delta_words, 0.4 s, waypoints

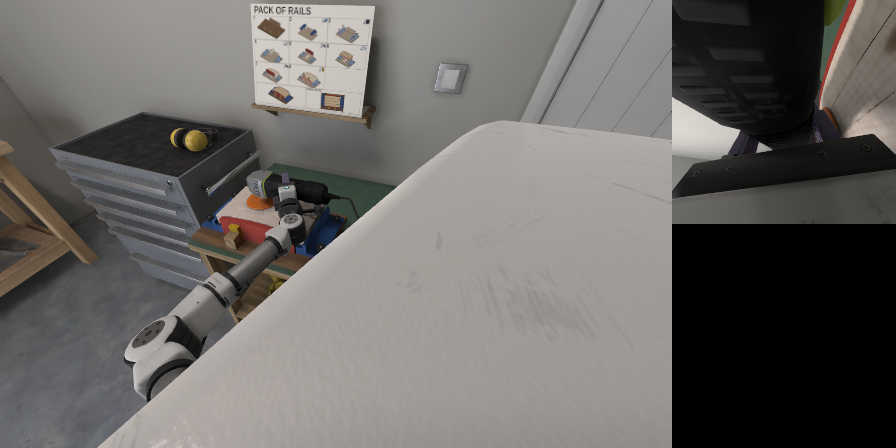R -160 482 721, -22 4 98, 3 100 -4, 61. Base. Head -52 42. Camera 665, 0 67 74, 100 0 0

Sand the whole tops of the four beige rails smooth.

R left 20 up 4 away 6 tipnear 2 tipright 2 close 10 B500500500
